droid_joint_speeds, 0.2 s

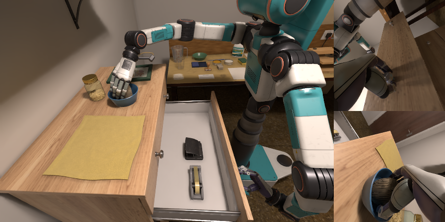R joints 103 6 -88 60 100 -51 -46, 678 138 439, 43 0 -90, 1 100 0, 82, tips 14 -1 122, 21 95 121, 4 96 123, -13 96 120, -28 95 102. L joints 10 61 -108 72 58 107 -85, 178 351 66, 100 -1 -5, -1 91 -42, 33, tips 16 -30 120, 21 -71 123, 4 -85 123, -12 -77 119, -28 -79 107. Torso joints 312. Camera 420 696 796, 10 -75 -65, -99 -6 -8

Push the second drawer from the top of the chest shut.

[0.12, -0.03, 0.12, -0.10, 0.06, -0.18, -0.04, 0.12, 0.000, 0.000, 0.000, 0.000, 0.000, 0.000, 0.000, 0.000, 0.000, 0.000, 0.000, 0.000, 0.000, 0.000, 0.000, 0.04, 0.02, 0.02, 0.03, 0.00, -0.05, 0.03, 0.65, -0.002, 0.014, 0.005, 0.000, -0.009, 0.000, 0.000, 0.000, 0.000, 0.000, 0.009, 0.000, 0.000, 0.009, 0.000, 0.000]
